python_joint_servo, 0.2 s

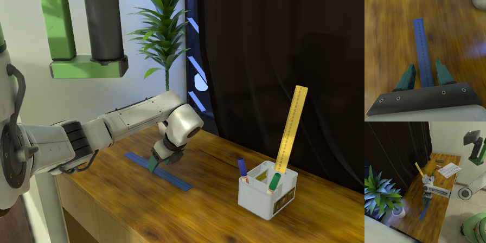R joints -102 62 71 63 -21 -92 90, 453 641 32, -41 41 -81, 70 71 0, 52. Torso joints 405. Camera 556 -260 579, -2 91 -41, 100 2 -2
arm.servo_j([-1.783, 1.080, 1.248, 1.096, -0.372, -1.603, 1.576])
arm.gripper.move(0.052)
torso.move(0.405)

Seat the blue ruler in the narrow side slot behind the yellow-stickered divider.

arm.servo_j([-1.783, 1.078, 1.249, 1.095, -0.371, -1.602, 1.575])
